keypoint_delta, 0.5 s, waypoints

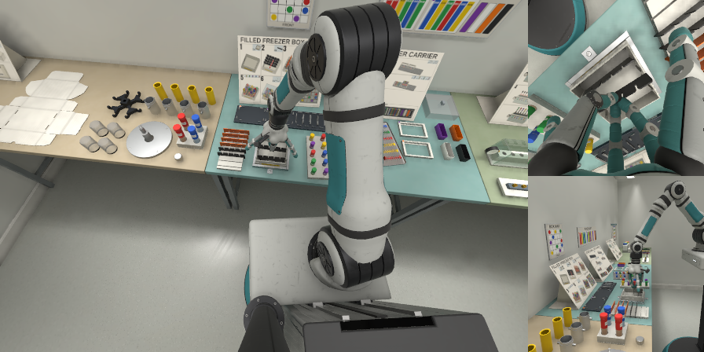R 37 767 532, -7 100 5, 14 -4 99, 2, tips 0 -8 146, 102 -33 138, 7 7 147, -6 7 147, -102 -33 138. Base. Camera 855, 0 89 45, 100 0 0

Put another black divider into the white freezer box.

R503509504499499496497500488t500502499i500500500m496497498r504497497l500500500 B500500500
